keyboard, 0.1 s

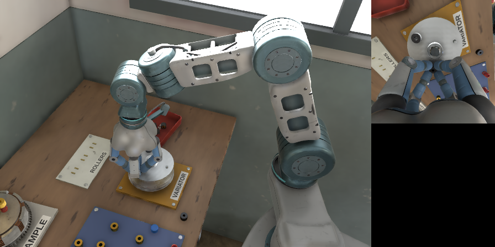R -87 677 546, 0 100 0, 5 0 -100, 12, tips 0 -16 156, 16 0 156, 0 16 156, -16 0 156. Camera 764, 4 69 72, 100 -5 0

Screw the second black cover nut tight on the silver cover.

> e11 x12
